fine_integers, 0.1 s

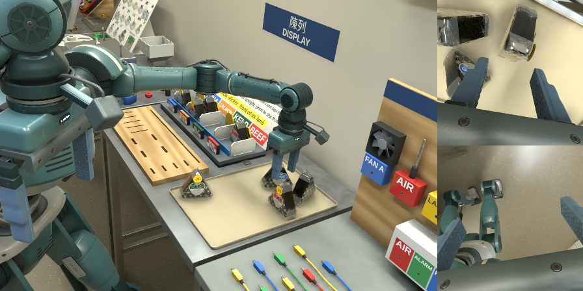R 324 -331 412, 0 0 -100, 0 -100 0, 110. L 543 289 117, 0 0 -100, -56 -83 0, 50. Base. Camera 591 -670 725, -20 84 -50, 96 27 7
32413,-33054,41237,-31416,-1,-5,11000,54262,28924,11651,-29998,9274,10,4971,0,0,0

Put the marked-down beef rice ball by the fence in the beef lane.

32415,-33056,41238,-31411,-1,-3,11000,55162,27700,11113,-29268,11384,16,4971,7,-3,-5
